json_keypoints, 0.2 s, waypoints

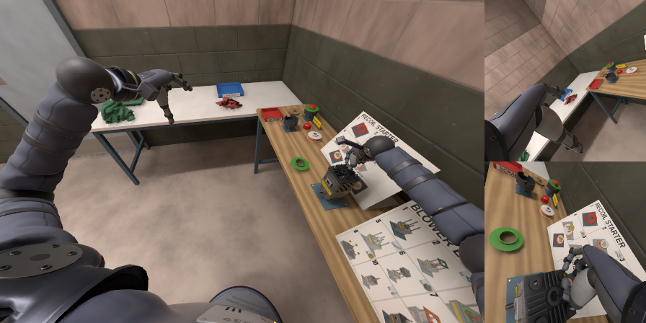R 708 -291 1030, 0 0 -100, 97 -24 0, 5, tips 15 32 106, 23 59 108, 6 45 69, -10 42 61, -22 41 56. L 518 330 1325, 47 -5 -88, -88 8 -47, 96, tips 15 13 123, 24 -106 124, 6 -106 126, -10 -40 66, -22 -39 60. Base. Camera 128 22 1556, 66 19 -72, 27 -96 0
{"right": {"points": [708.6, -290.9, 1150.5, 696.3, -288.2, 1030.5, 720.6, -294.2, 1030.4], "thumb": [14.5, 32.1, 106.3], "index": [23.2, 59.4, 107.9], "middle": [6.4, 44.9, 69.2], "ring": [-10.0, 42.4, 61.2], "little": [-22.2, 40.6, 55.7]}, "left": {"points": [462.4, 335.5, 1431.4, 467.2, 334.6, 1298.2, 569.4, 325.6, 1352.5], "thumb": [14.8, 12.7, 122.8], "index": [23.9, -106.0, 124.2], "middle": [6.4, -105.9, 125.7], "ring": [-9.8, -40.2, 66.0], "little": [-21.6, -39.0, 59.5]}, "base": [0.0, 0.0, 0.000]}

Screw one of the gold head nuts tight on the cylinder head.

{"right": {"points": [708.6, -291.4, 1150.6, 698.2, -289.3, 1030.6, 718.6, -294.4, 1030.6], "thumb": [9.5, 35.1, 106.3], "index": [27.2, 55.4, 107.9], "middle": [6.4, 44.8, 68.4], "ring": [-10.0, 42.4, 60.4], "little": [-22.0, 40.6, 55.8]}, "left": {"points": [462.2, 335.1, 1431.5, 467.0, 334.2, 1298.3, 569.2, 325.2, 1352.6], "thumb": [14.8, 12.8, 123.1], "index": [23.8, -106.3, 124.2], "middle": [6.4, -105.7, 125.6], "ring": [-9.8, -40.3, 65.4], "little": [-20.6, -39.1, 59.1]}}
